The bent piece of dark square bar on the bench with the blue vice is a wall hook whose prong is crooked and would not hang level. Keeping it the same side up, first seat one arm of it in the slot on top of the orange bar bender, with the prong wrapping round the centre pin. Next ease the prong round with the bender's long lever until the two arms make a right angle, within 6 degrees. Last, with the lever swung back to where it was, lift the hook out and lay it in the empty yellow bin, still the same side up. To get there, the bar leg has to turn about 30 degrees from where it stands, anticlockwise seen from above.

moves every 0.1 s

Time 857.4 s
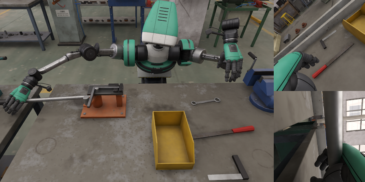C539 R336666410438566457533472410022t516528625i521565625m504565625r488565622l473568609e422626500 L604616426500600500499500600096t515512623i521394624m504394625r487393622l472396602e642634486

hold
Rt500512498
hold
hold
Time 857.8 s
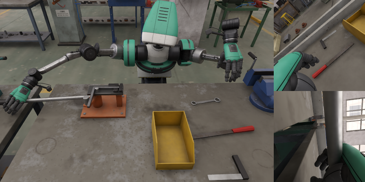C539 R336666410438566457533472410021t516529625i521565625m504565625r488565622l473568609e422626500 L604616426500600500499500600096t515512623i521394624m504394625r487393622l472396602e642634486

R509499481
hold
R510500481504504503500
hold
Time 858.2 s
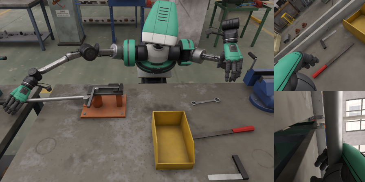C539 R336666410438565456534472410021t516529625i521565625m504565625r488565622l473568609e422627500 L604616427500600500499500600096t515512623i521394624m504394625r487393622l472396602e642634486

R509500482505505503500
hold
Rt500510498
hold
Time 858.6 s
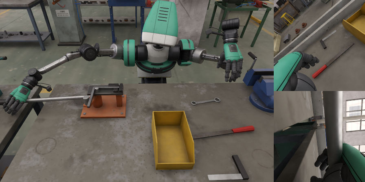C539 R336666410438565456534472410021t516529625i521565625m504565625r488565622l473568609e422627500 L604616426500600500499500600096t515512623i521394624m504394625r487393622l472396602e642634486

hold
hold
hold
R509500482
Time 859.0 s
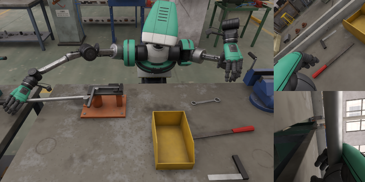C539 R336666410438565456534472410020t516530624i521565625m504565625r488565622l473568609e422627500 L604616426500600500499500600096t515512623i521394624m504394625r487393622l472396602e642634486

Rt499509499
Rt499508499
hold
hold
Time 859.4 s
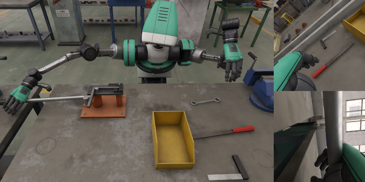C539 R336666410438565456534472410021t516529624i521565625m504565625r488565622l473568609e422627500 L604616426500600500499500600096t515512623i521394624m504394625r487393622l472396602e642634486

hold
hold
hold
hold
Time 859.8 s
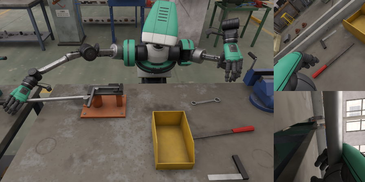C539 R336666410438566456534472410021t516529624i521565625m504565625r488565622l473568609e422627500 L604616426500600500499500600096t515512623i521394624m504394625r487393622l472396602e642634486

hold
hold
hold
Rt500509499
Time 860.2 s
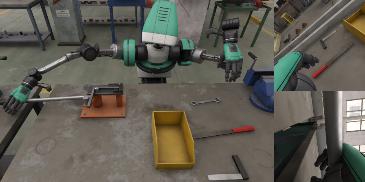C539 R336666410438566456534472410021t516529624i521565625m504565625r488565622l473568609e422627500 L604616426500600500499500600096t515512623i521394624m504394625r487393622l472396602e642634486

hold
R509499482
hold
hold
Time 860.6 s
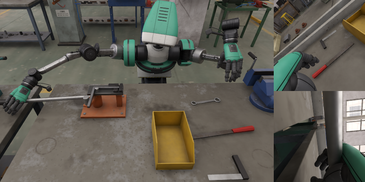C539 R336666410438566457534472410022t516528625i521565625m504565625r488565622l473568609e422627500 L604616426500600500499500600096t515512623i521394624m504394625r487393622l472396602e642634486

hold
hold
hold
hold
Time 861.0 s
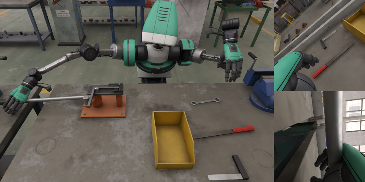C539 R336666410438565456534472410022t516528625i521565625m504565625r488565622l473568609e422627500 L604616426500600500499500600096t515512623i521394624m504394625r487393622l472396602e642634486

R509500481
Rt500510499
hold
hold
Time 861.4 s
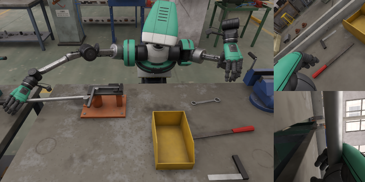C539 R336666410438565456534472410022t516527625i521565625m504565625r488565622l473568609e422627500 L604616427500600500499500600096t515512623i521394624m504394625r487393622l472396602e642634486

hold
Rt500512498
hold
hold
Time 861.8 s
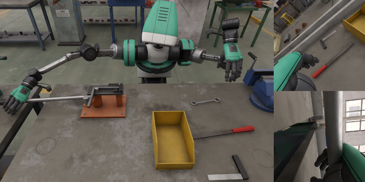C539 R336666410438565456534472410022t516528625i521565625m504565625r488565622l473568609e422627500 L604616427500600500499500600096t515512623i521394624m504394625r487393622l472396602e642634486

hold
hold
hold
hold
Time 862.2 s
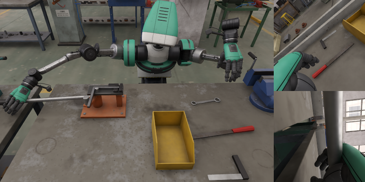C539 R336666410438565456534472410021t516529624i521565625m504565625r488565622l473568609e422627500 L604616426500600500499500600096t515512623i521394624m504394625r487393622l472396602e642634486

hold
hold
hold
hold
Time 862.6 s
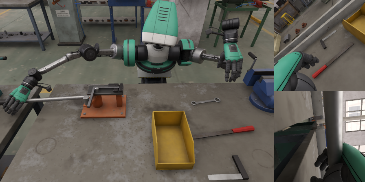C539 R336666410438565456534472410021t516529624i521565625m504565625r488565622l473568609e422627500 L604616426500600500499500600096t515512623i521394624m504394625r487393622l472396602e642634486

hold
hold
hold
hold
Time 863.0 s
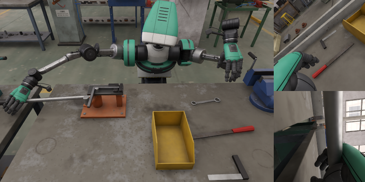C539 R336666410438565456534472410021t516529624i521565625m504565625r488565622l473568609e422627500 L604616426500600500499500600096t515512623i521394624m504394625r487393622l472396602e642634486

hold
R510500481505504503500
hold
R509500482505505503500
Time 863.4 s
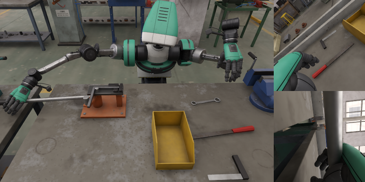C539 R337666410439565456535472410021t516529624i521565625m504565625r488565622l473568609e422627500 L604616426500600500499500600096t515512623i521394624m504394625r487393622l472396602e642634486

hold
hold
hold
hold
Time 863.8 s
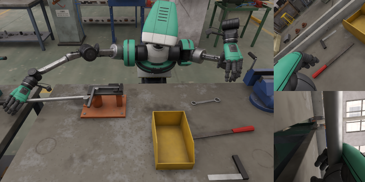C539 R336666410438565456534472410021t516529624i521565625m504565625r488565622l473568609e422627500 L604616426500600500499500600096t515512623i521394624m504394625r487393622l472396602e642634486

hold
Rt500511499
hold
hold
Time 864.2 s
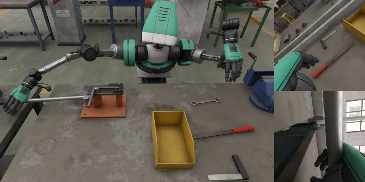C539 R336666410438565456534472410022t516528625i521565625m504565625r488565622l473568609e422627500 L604616426500600500499500600096t515512623i521394624m504394625r487393622l472396602e642634486

hold
R510499481
hold
hold
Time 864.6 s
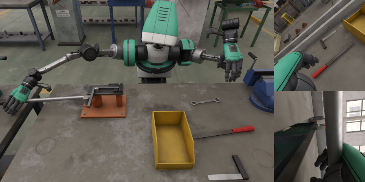C539 R336666410438565456534472410022t516528625i521565625m504565625r488565622l473568609e422627500 L604616426500600500499500600096t515512623i521394624m504394625r487393622l472396602e642634486

Rt500513498
hold
hold
hold
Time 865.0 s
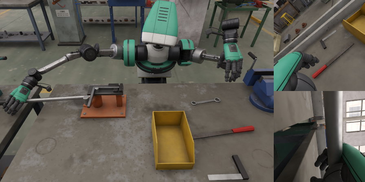C539 R336666410438565456534472410022t516528625i521565625m504565625r488565622l473568609e422627500 L604616426500600500499500600096t515512623i521394624m504394625r487393622l472396602e642634486

hold
Rt500513497
hold
hold
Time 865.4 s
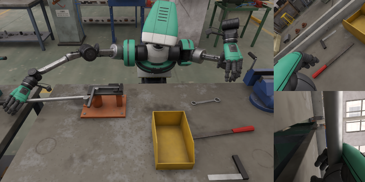C539 R336666410438565456534472410019t516530624i521565625m504565625r488565622l473568609e422627500 L604616426500600500499500600096t515512623i521394624m504394625r487393622l472396602e642634486

hold
Rt500509499
hold
Rt500508499
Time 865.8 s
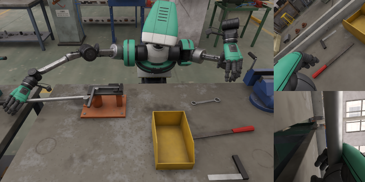C539 R336666410438565456534472410020t517530624i521565625m504565625r488565622l473568609e422627500 L604616426500600500499500600096t515512623i521394624m504394625r487393622l472396602e642634486

hold
Rt499509499
hold
Rt499509499
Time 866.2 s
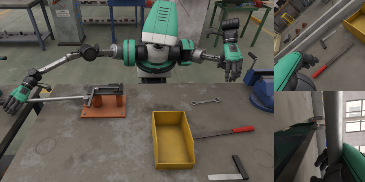C539 R336666410438565456534472410021t516529624i521565625m504565625r488565622l473568609e422627500 L604616426500600500499500600096t515512623i521394624m504394625r487393622l472396602e642634486

hold
hold
hold
hold
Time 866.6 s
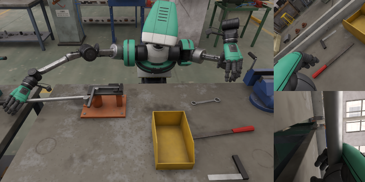C539 R336666410438565456534472410022t516528625i521565625m504565625r488565622l473568609e422627500 L604616426500600500499500600096t515512623i521394624m504394625r487393622l472396602e642634486

hold
hold
hold
hold
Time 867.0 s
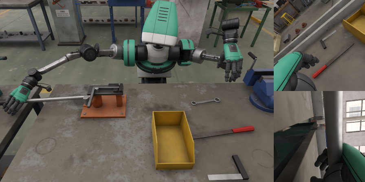C539 R337666410438565456534472410022t516528625i521565625m504565625r488565622l473568609e422627500 L604616426500600500499500600096t515512623i521394624m504394625r487393622l472396602e642634486

hold
hold
hold
hold
